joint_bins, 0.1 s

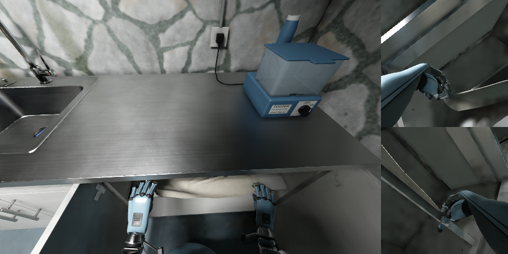R joints 11 9 29 15 -11 79 11, 396 -354 518, 73 -18 -66, 64 -15 76, 35, tips 16 64 127, 25 115 127, 7 116 127, -11 113 122, -28 115 106. L joints -25 4 -11 94 -2 33 2, 390 149 646, 71 -7 -70, -70 7 -71, 0, tips 15 -80 126, 25 -91 128, 6 -93 127, -11 -90 122, -27 -93 106. Torso joints 303. Camera 157 -4 1260, 70 -4 -71, -5 -100 0

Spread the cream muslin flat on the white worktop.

129 129 127 126 130 130 128 60 128 129 129 128 127 128 128 127 128 128 127 128 128 127 128 128 128 128 128 128 128 128 0 128 128 128 128 128 128 128 128 128 128 128 128 128 128 128 128
